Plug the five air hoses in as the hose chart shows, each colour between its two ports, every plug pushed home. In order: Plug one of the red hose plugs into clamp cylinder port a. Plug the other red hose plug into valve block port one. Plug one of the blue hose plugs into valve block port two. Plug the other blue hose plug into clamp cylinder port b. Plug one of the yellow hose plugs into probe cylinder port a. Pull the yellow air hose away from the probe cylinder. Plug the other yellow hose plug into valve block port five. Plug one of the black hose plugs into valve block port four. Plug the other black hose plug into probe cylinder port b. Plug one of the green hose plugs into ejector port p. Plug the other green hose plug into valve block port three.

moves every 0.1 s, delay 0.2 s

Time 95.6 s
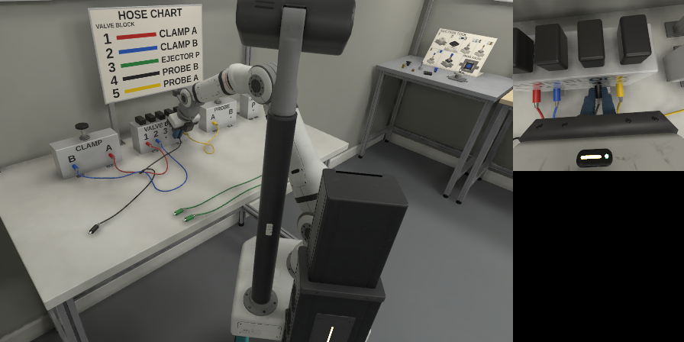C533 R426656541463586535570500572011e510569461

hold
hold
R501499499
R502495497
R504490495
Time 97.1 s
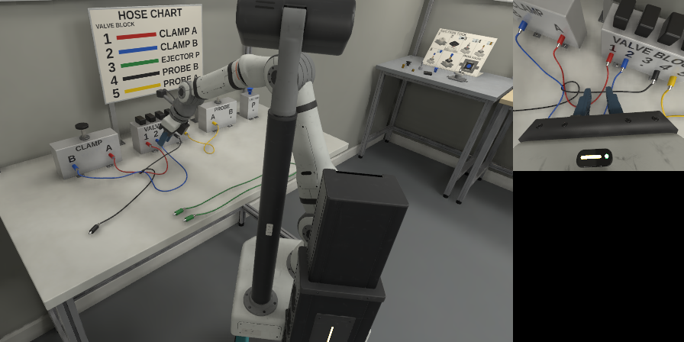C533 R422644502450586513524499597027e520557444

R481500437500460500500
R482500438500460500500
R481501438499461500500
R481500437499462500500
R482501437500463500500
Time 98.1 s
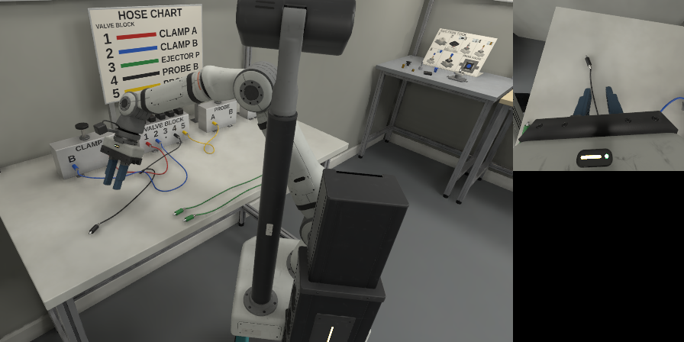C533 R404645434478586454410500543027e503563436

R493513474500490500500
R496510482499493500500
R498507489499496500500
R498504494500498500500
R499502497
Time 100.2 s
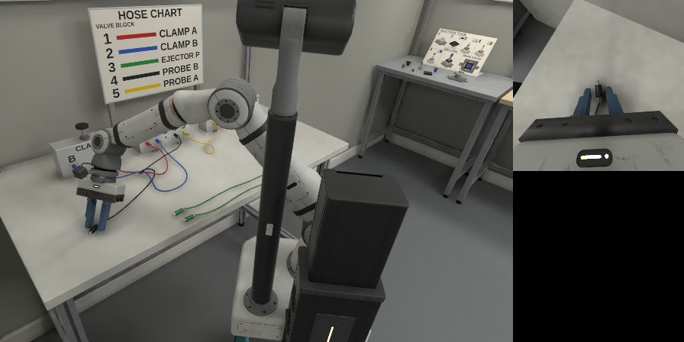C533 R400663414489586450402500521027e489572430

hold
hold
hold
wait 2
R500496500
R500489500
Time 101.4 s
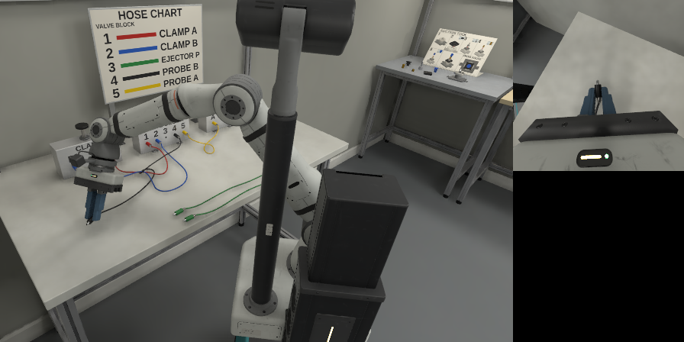C533 R400653414488586450403500523012e492570430

R501445496499509500500
R501443496499509500500
R501442496500510500500
R502442495500511500500
R503442496500511500500
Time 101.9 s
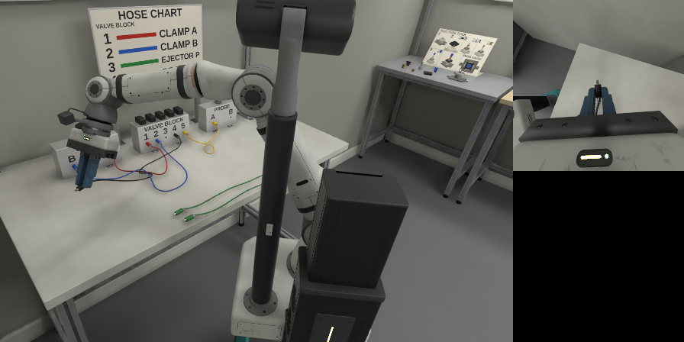C533 R400624412481586452407500538012e502563427

R508443502499512500500
R514446510499513500500
R523455522500513500500
R530468531500513500500
R535484539500514500500
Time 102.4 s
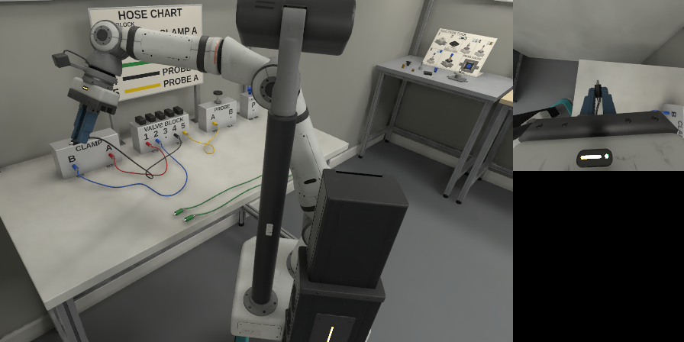C533 R405593415470586458419500558012e512557425

R538496543500515500500
R538506544500515500500
R537512544501515499500
R536517544501516499500
R536519544501516499500
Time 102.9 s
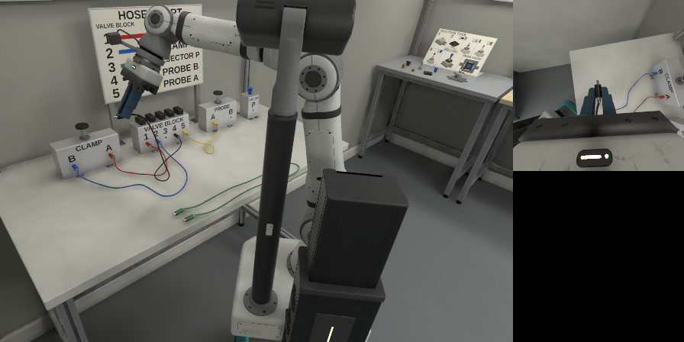C533 R424589437459585467438500578012e533550425

R536520544500516500500
R535520544500516500500
R536521544501517499500
R536521544501517499500
R536521544501517499500
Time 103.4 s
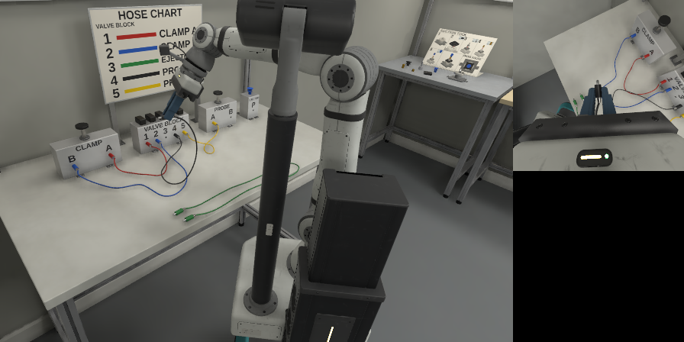C533 R444600461451585480464501593012e548548421

R536520545501517499500
R535521545501516499500
R534521546500516499500
R533522547500516499500
R532522548501516500500
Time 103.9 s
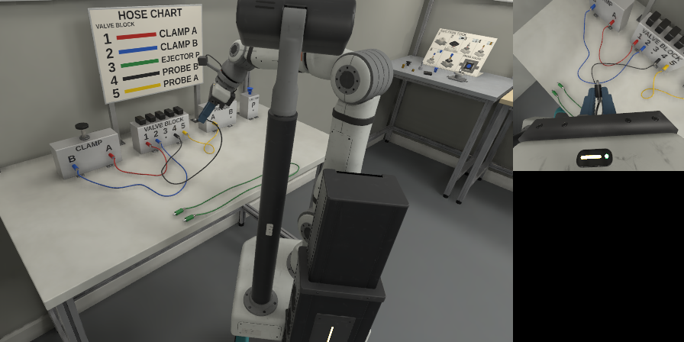C533 R463611485448586497494501600012e554548418

R531522548501516500500
R529522549501516499500
R526522551500516499500
R523523553500515499500
R520523554501514500500
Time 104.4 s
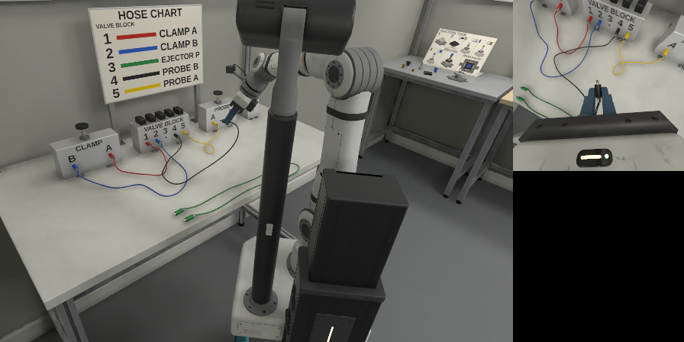C533 R479622511450586512524501597012e551548423

R516523555501514500500
R512523555501514499500
R508524557500513499500
R506524557500512500500
R506523556501511500500
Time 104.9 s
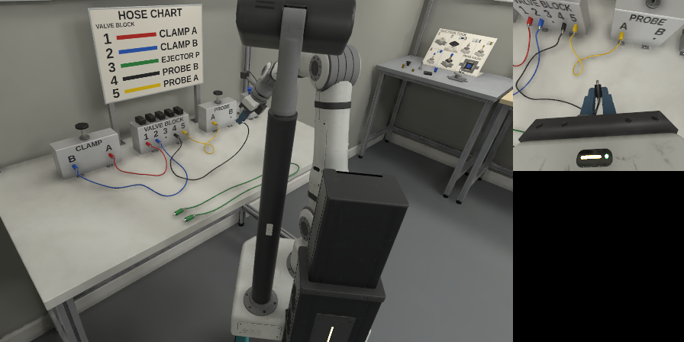C533 R488635540455586524549501587012e545551442

R505523555501510500500
R504523553501509500500
R501522548501508500500
R496518540501507500500
R491514532501505500500
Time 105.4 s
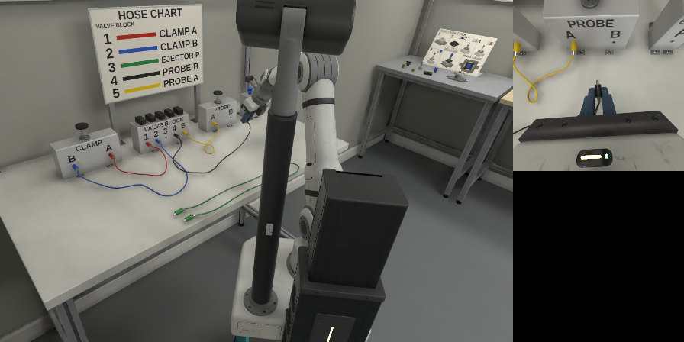C533 R491647570461586532564501577012e540561466

R489511524501503500500
R492506513
R497502504
hold
R500500500
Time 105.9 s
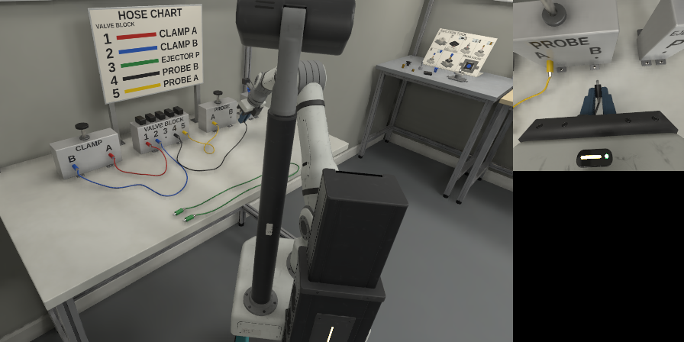C533 R487653582463586536569500572012e536570478

R499500501
R495502506
R491505512500501500500
R490505512
R492503509
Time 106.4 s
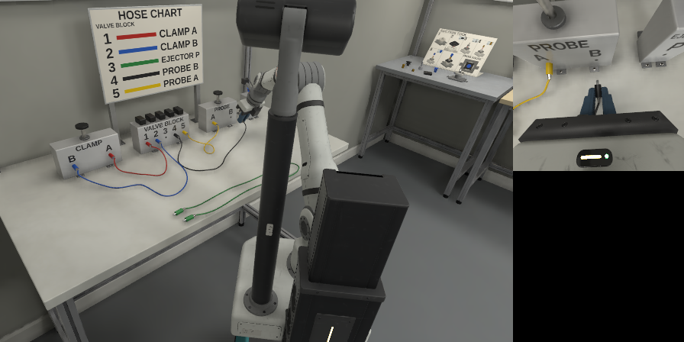C533 R486654584463586536569500572012e535571479

R494502506
R495502505
R497501503
hold
hold
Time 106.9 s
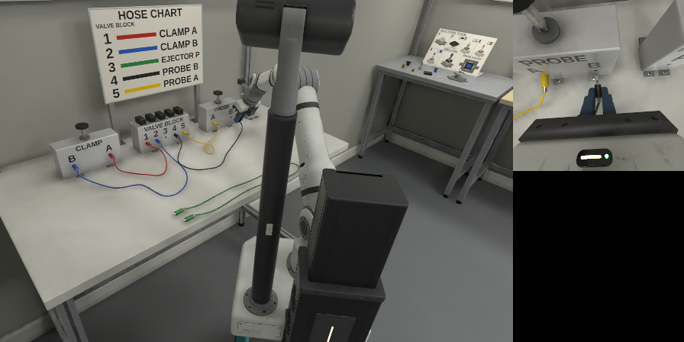C533 R482656589464586536570500571012e532575484

R495499503500500501500
R491498506500499501500
R491499507
R494500506
R495500505
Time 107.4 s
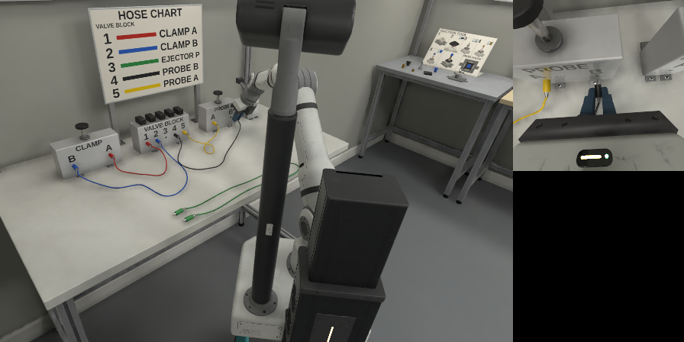C533 R479655590463586535569500572012e532577485

R495501505
R493500507501500501500
R491500508
R490500510
R490500510
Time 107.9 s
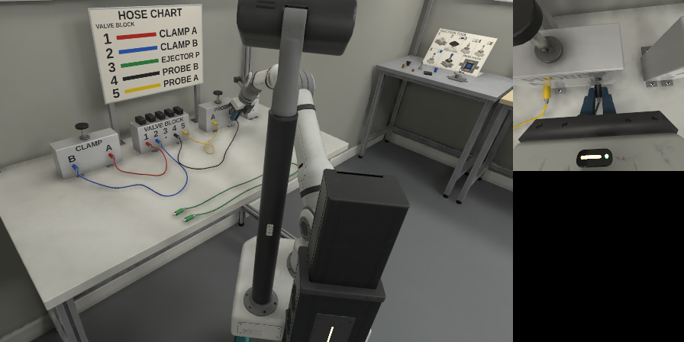C533 R478655592463586535569501572012e530580488

R491500509
hold
R493500507
R496500504
hold
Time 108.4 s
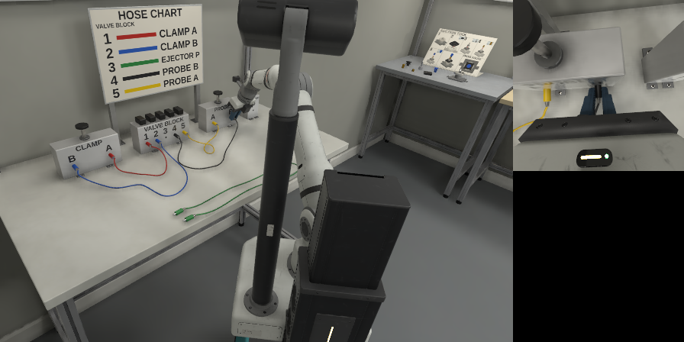C533 R477655593464587534569501572012e529582489

hold
R499500501
R502500499
R502500498
hold
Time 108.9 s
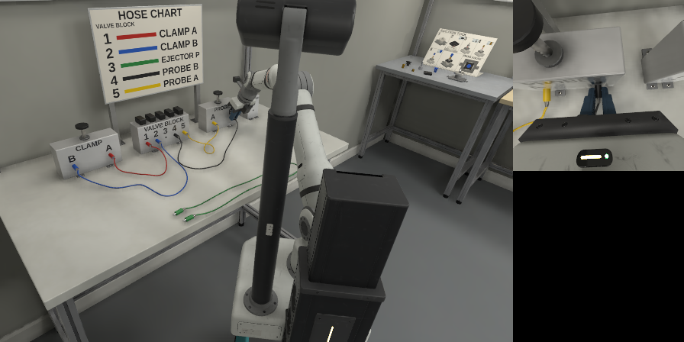C533 R477655593462586536569501572012e530580488

hold
R502500498499500499516
hold
hold
hold
hold
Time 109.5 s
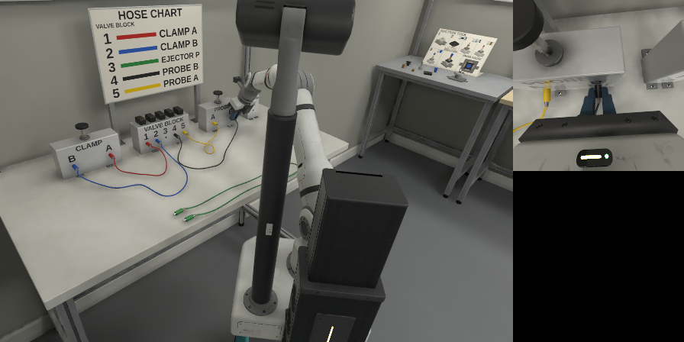C533 R477656593462585536570500572012e530580487

hold
R502497499
R504492497
R505486491
R506481483
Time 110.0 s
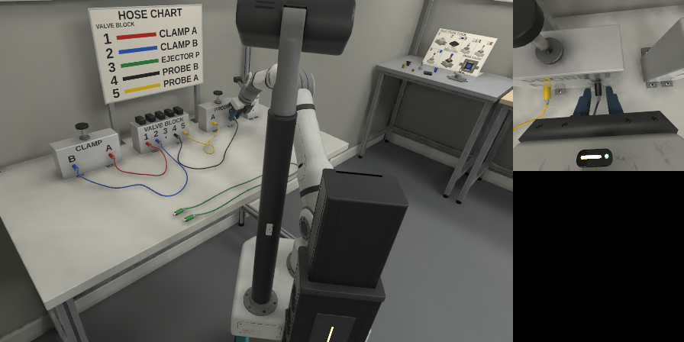C533 R478655592462586536569500572028e530579487

R505478472500497500500
R502480459500492500500
R496485448500488500500
R491492441500485500500
R487497437500482500500
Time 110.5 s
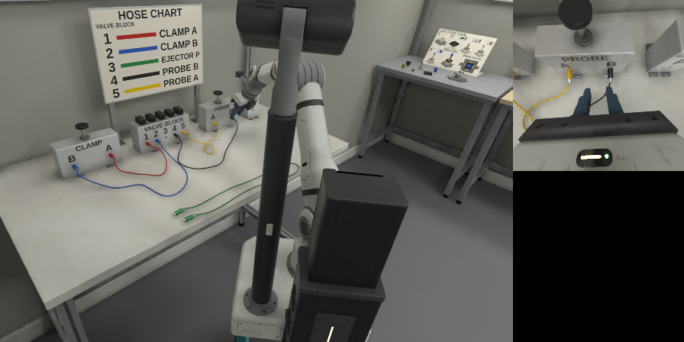C533 R480645577460585533564500577028e534569476

R486500436499480500500
R486500436499478500500
R485500436500476500500
R485500436500475500500
R485500435499475499500
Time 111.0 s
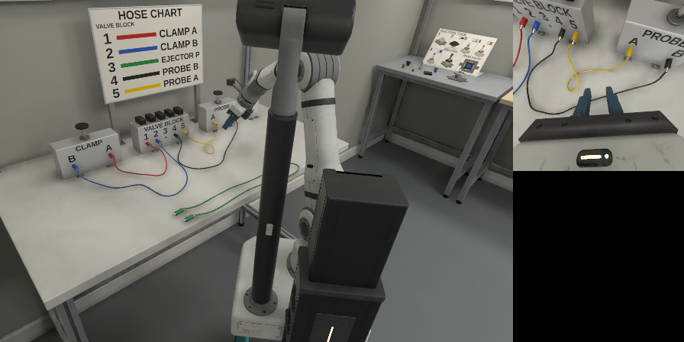C533 R474644543450585517532500595028e537557457

R486500435499474499500
R486500435499474500500
R486500436499474500500
R485499436500474500500
R485499436500474500500
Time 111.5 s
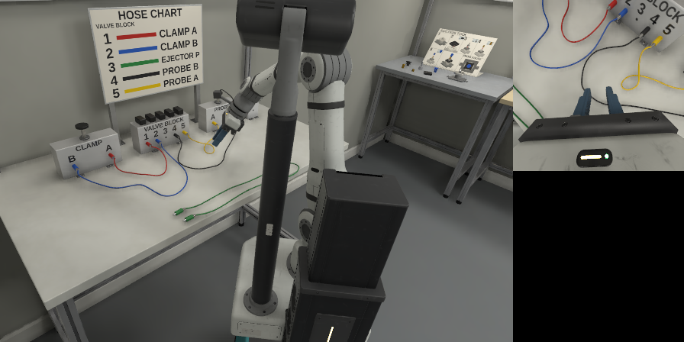C533 R467644508448585493486500599028e540552442

R486500436499475500500
R486500436499476500500
R486501436499478500500
R486503437499480500500
R487507440499482501500
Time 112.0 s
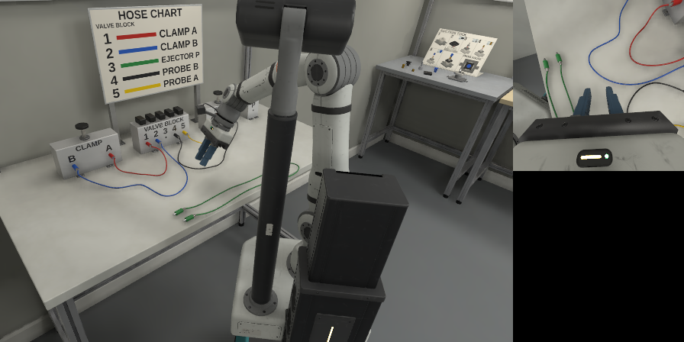C533 R460643473457585471444499583028e542550431

R489510447499485501500
R491512458499489500500
R493513469499492500500
R495511478500495500500
R497508485500497500500
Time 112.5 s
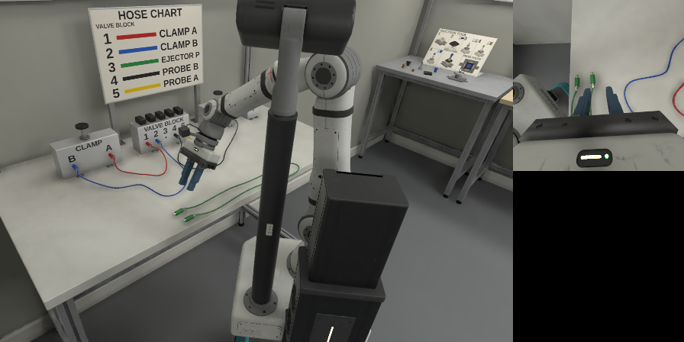C533 R455648445466585460423500564028e541549426

R499505491499498500500
R499504495
hold
hold
hold
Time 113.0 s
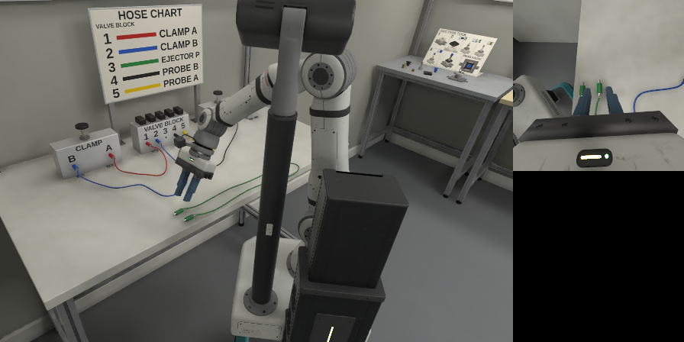C533 R454652439468585458421500561028e539549426

R498506498500501500500
R497513496501502500500
R496519496501503500500
R496521496500504500500
R498518497
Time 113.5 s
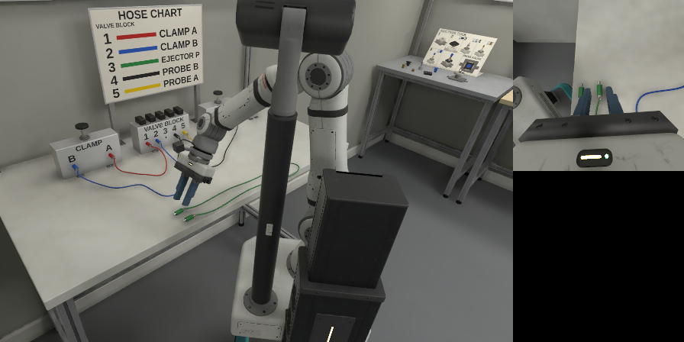C533 R453656438467585459422500562028e538550427

R499513499
R500508500
R500504500
R500502500
R500502500500500500473
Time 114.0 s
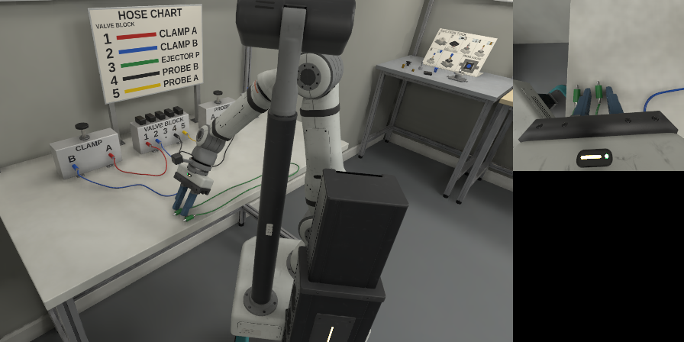C533 R452663437466585460424500565028e533551429

hold
hold
hold
hold
hold
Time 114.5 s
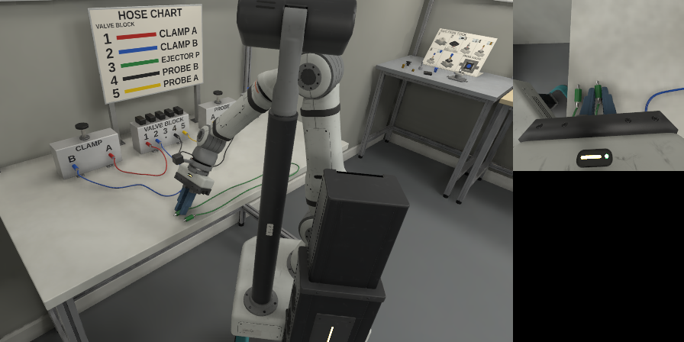C533 R452663437466585459424500565012e533551429

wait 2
R499497500
R499490501
R501480502
R503473506500501500500
R507469517500504500500
R512470529500507500500
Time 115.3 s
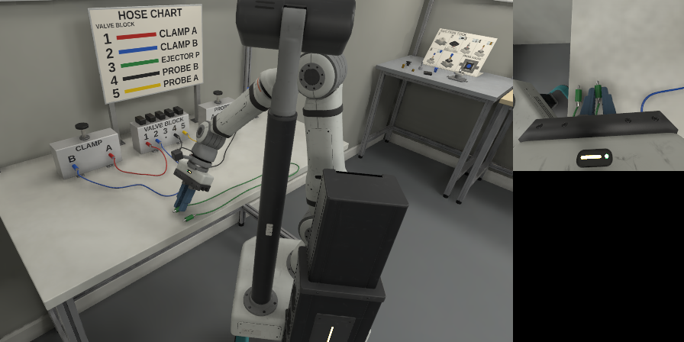C533 R452659437466585460424500565012e536550428

R517479541500509500500
R519489549500510500500
R520495554500512500500
R521498555500514499500
R522500555501514499500
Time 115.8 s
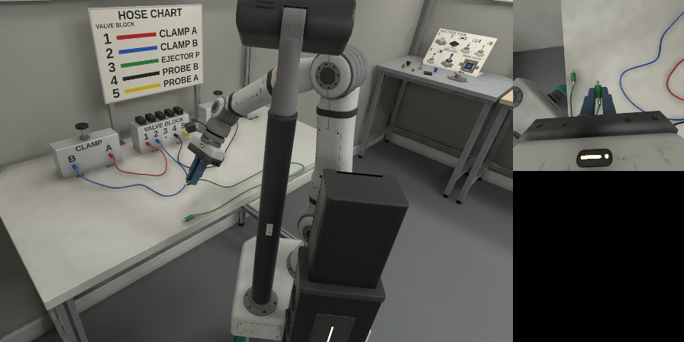C533 R459646455460585464433500574012e544549426

R522500555501515500500
R522500556500516500500
R522499556500517500500
R522499556501518499500
R522499556501518499500
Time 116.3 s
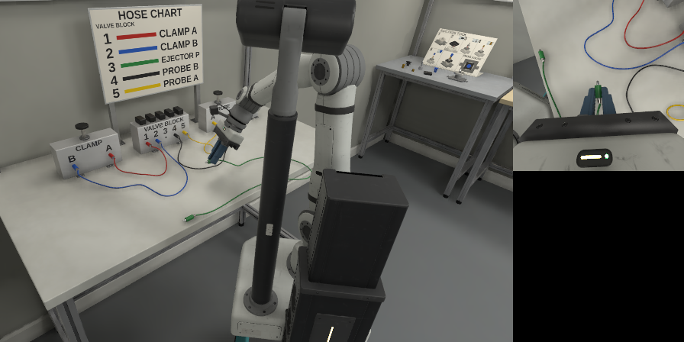C533 R470645485452584476456500590012e544550432

R521500556500518500500
R522500556500519500500
R522499556501519500500
R522499556501519500500
R522499557500519500500
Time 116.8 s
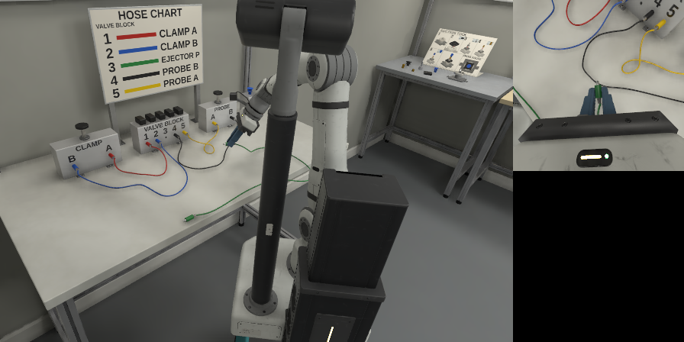C533 R481645516447585493488501599012e544552443

R522499557500519500500
R522499556501519500500
R521499556501518500500
R521499556501517500500
R522500556500517500500
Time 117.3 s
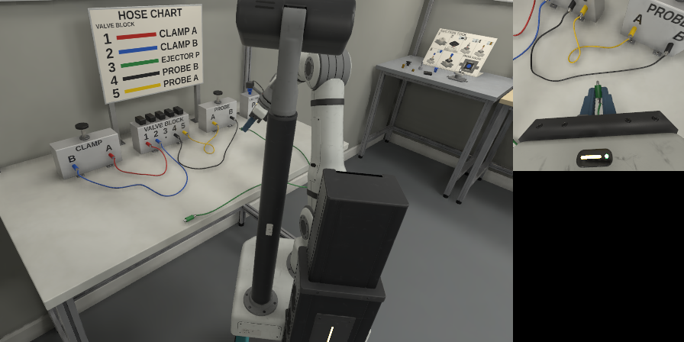C533 R493644546448585512523501597012e544556457

R522500556500517500500
R521500556501516500500
R521503556501514500500
R521507555501513500500
R518514553501512500500
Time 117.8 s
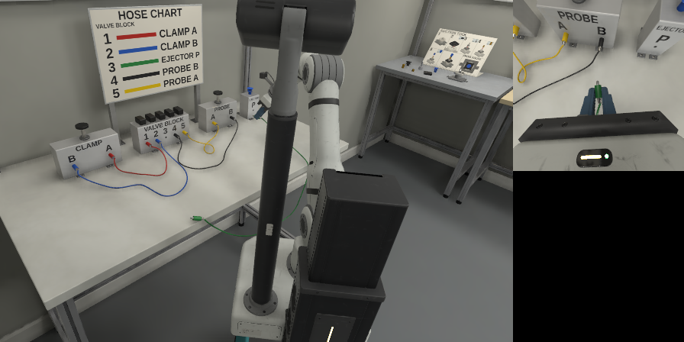C533 R505643577454585527551501586012e546565473

R512518549501510500500
R502518541501508500500
R493515533501506500500
R488511524
R488508518
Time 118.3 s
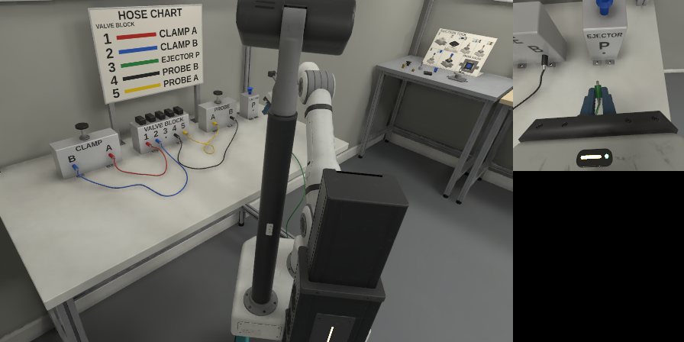C533 R512650604461585535567500574012e546581492

R490506513
R491504509
R492502506
R495502504
R498500502
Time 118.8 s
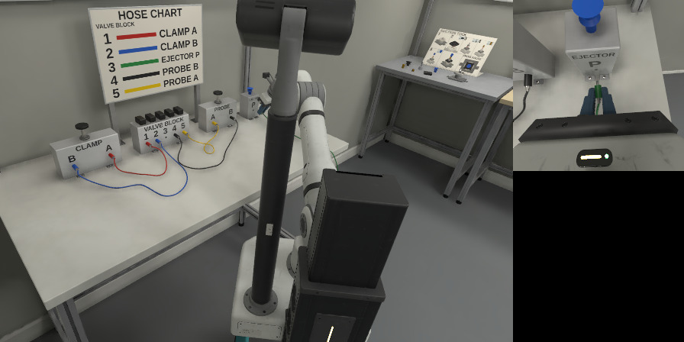C533 R507655613462585537569500572012e543592500

R499500501
hold
R500500500
hold
hold
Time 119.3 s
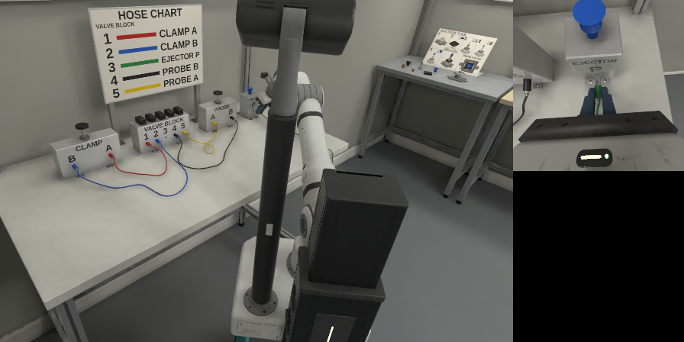C533 R505655614462585537569500572012e542593501

hold
hold
hold
R497500502500501501500
R495500504
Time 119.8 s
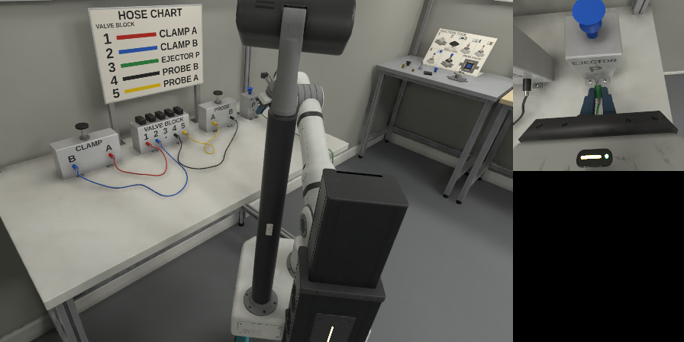C533 R505655614462585537569500572012e542593501

R494500505
R495500505
R494500505
R494501505
R493500506
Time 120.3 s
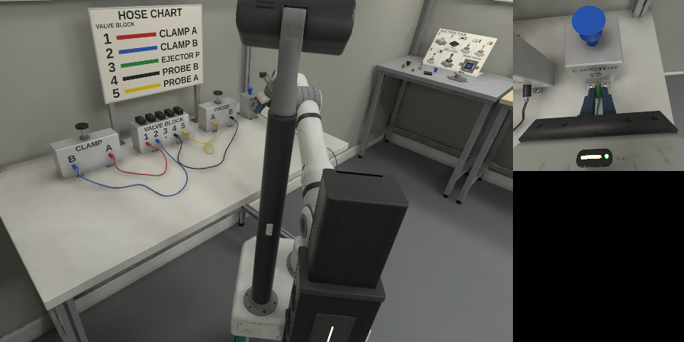C533 R503655616462584537570500572012e541596503

R492500508
R490500509
R489500511
hold
hold
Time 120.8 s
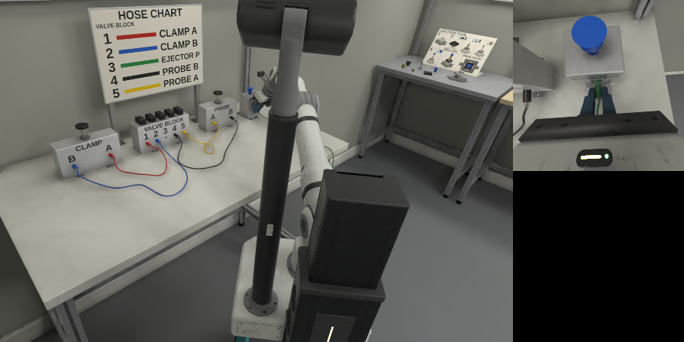C533 R501655618462585536570501572012e540602506

R494500506
R496500504
hold
hold
hold
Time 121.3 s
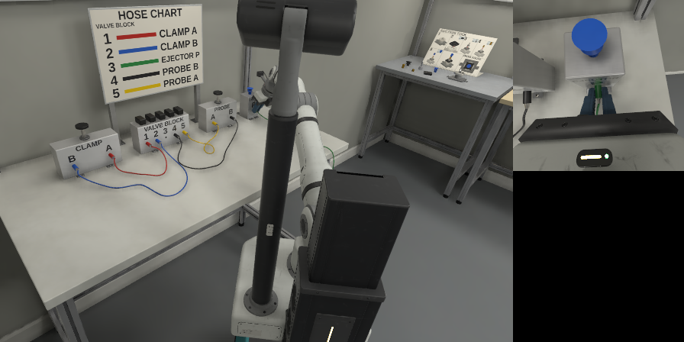C533 R501655618462585536570501572012e540602506

hold
hold
R499500501
R501500499
R502500498
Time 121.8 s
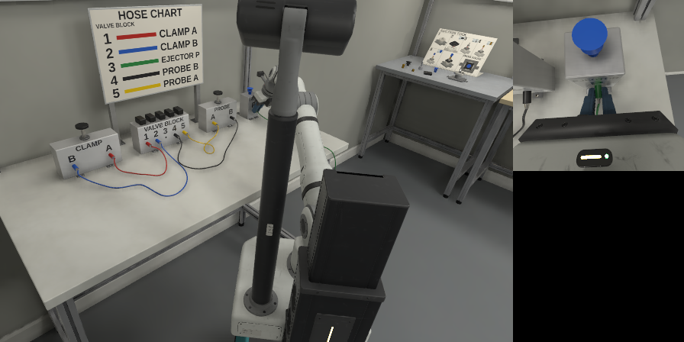C533 R501655618462585536570501572012e540601506

hold
hold
hold
hold
hold
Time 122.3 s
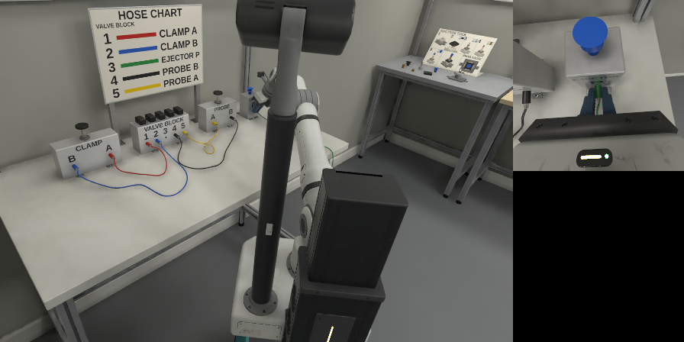C533 R501655618461584538570500572012e540599505

hold
hold
hold
hold
hold
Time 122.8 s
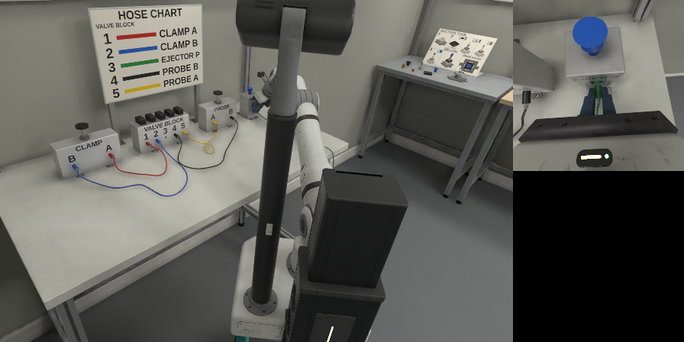C533 R501655618461584538570500572012e540599505

hold
hold
hold
hold
hold
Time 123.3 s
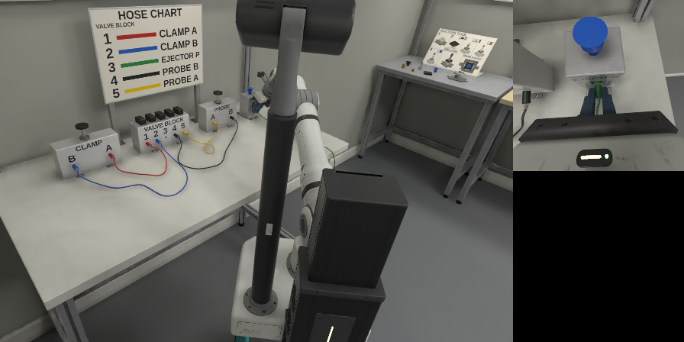C533 R501655618461584538570500572012e540599505

hold
hold
hold
hold
hold
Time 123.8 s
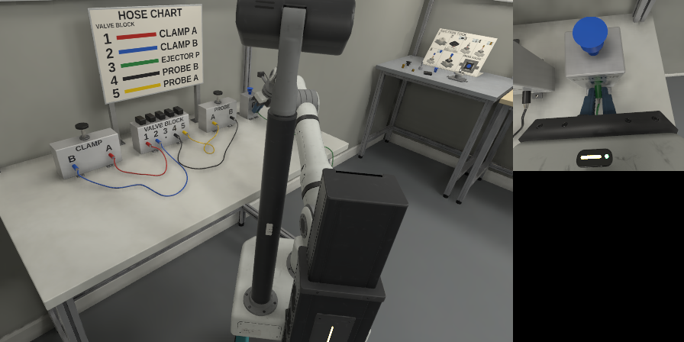C533 R501655618461584538570500572012e540599505

hold
hold
hold
hold
hold
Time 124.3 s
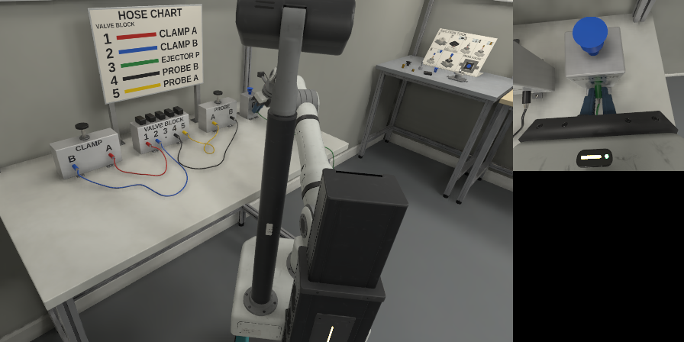C533 R501655618461584538570500572012e540599505

hold
hold
hold
hold
hold
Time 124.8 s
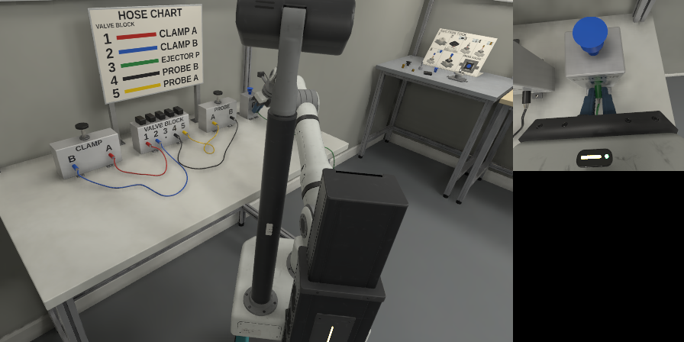C533 R501655618461584538570500572012e540599505

hold
hold
hold
hold
hold
